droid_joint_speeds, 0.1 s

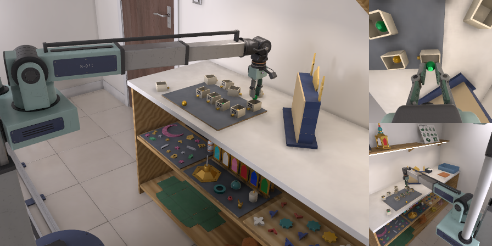R joints 12 87 238 244 0 -87 -102, 970 -193 88, 0 0 -100, 100 0 0, 22. Torso joints 692. Base. Camera -218 -1245 801, 52 70 -49, 81 -59 1

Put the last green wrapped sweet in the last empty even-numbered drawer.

[0.00, -0.08, 0.002, 0.002, 0.00, 0.08, 0.00, 0.81, 0.000, 0.000, 0.000, 0.00]
